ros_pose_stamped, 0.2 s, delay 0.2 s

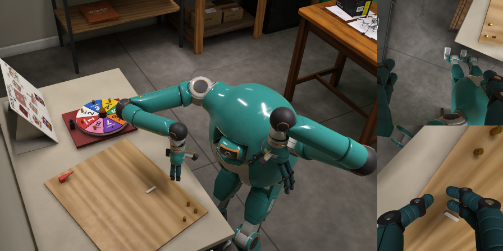R 332 -115 99, 3 1 -100, 82 57 2, 19, tips 0 -19 146, 12 17 147, -12 18 147. L 329 290 411, 0 0 -100, 0 -100 0, 126, tips 0 75 145, 12 -74 147, -12 -74 147. Base. Camera 1186 705 1426, -56 -50 -67, -69 73 3
right_pose: {position: {x: 0.3325, y: -0.1152, z: 0.0990}, orientation: {x: 0.462, y: 0.887, z: 0.008, w: 0.010}}
right_gripper: {position: 0.0186}
right_thumb: {thumb_x: 0.0000, thumb_y: -0.0186, thumb_z: 0.1456}
right_index: {index_x: 0.0115, index_y: 0.0168, index_z: 0.1468}
right_middle: {middle_x: -0.0115, middle_y: 0.0175, middle_z: 0.1466}
left_pose: {position: {x: 0.3293, y: 0.2897, z: 0.4114}, orientation: {x: 1.000, y: 0.000, z: 0.000, w: 0.001}}
left_gripper: {position: 0.1261}
left_thumb: {thumb_x: 0.0000, thumb_y: 0.0751, thumb_z: 0.1454}
left_index: {index_x: 0.0115, index_y: -0.0740, index_z: 0.1466}
left_middle: {middle_x: -0.0115, middle_y: -0.0740, middle_z: 0.1465}
base: {forward: 0.0000, left: 0.0000, turn_left: 0.000}

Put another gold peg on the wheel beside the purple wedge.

right_pose: {position: {x: 0.3323, y: -0.1144, z: 0.0987}, orientation: {x: 0.462, y: 0.887, z: 0.007, w: 0.010}}
right_gripper: {position: 0.0188}
right_thumb: {thumb_x: 0.0000, thumb_y: -0.0187, thumb_z: 0.1454}
right_index: {index_x: 0.0115, index_y: 0.0175, index_z: 0.1470}
right_middle: {middle_x: -0.0115, middle_y: 0.0175, middle_z: 0.1465}
left_pose: {position: {x: 0.3301, y: 0.2906, z: 0.4109}, orientation: {x: 1.000, y: 0.000, z: -0.001, w: 0.001}}
base: {forward: 0.0150, left: 0.0524, turn_left: -0.053}
